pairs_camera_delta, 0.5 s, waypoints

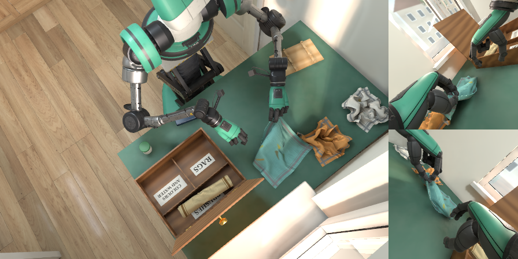R 177 32 1356, 30 43 85, 79 39 -48, 51, tips 15 15 124, 24 81 126, 6 81 125, -10 40 66, -21 39 59. L 325 -49 1343, 10 68 72, 9 -73 68, 0, tips 16 -44 121, 23 -54 124, 5 -54 124, -10 -43 56, -22 -42 51. Base. Camera 2203, -12 -33 -93

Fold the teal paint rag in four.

R: position x=-25 y=-26 z=+13 rotation rx=-2.5 ry=-0.5 rz=-8.3 grip=-1 thumb thumb_x=+0 thumb_y=-1 thumb_z=+0 index index_x=+0 index_y=-2 index_z=+0 middle middle_x=+0 middle_y=-1 middle_z=+0 ring ring_x=+0 ring_y=+0 ring_z=+1 little little_x=+0 little_y=+0 little_z=+1 | L: position x=-26 y=-46 z=-3 rotation rx=-0.6 ry=+1.6 rz=+5.3 thumb thumb_x=+0 thumb_y=-5 thumb_z=-2 index index_x=+0 index_y=+2 index_z=-1 middle middle_x=+1 middle_y=+3 middle_z=-1 ring ring_x=+0 ring_y=+0 ring_z=+0 little little_x=+1 little_y=+1 little_z=+1 | base forward=+0 left=+0 turn_left=+0.0
